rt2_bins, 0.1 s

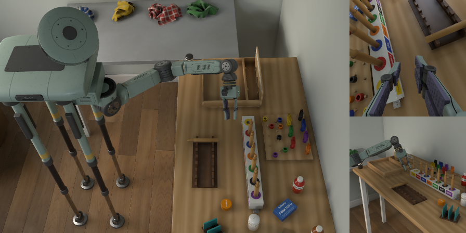R 833 -12 109, 4 -66 -75, -91 29 -30, 28. Base. Camera 718 -1300 1680, -8 63 -77, 100 4 -7

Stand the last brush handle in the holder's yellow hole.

0 122 125 127 137 121 120 195 128 128 128
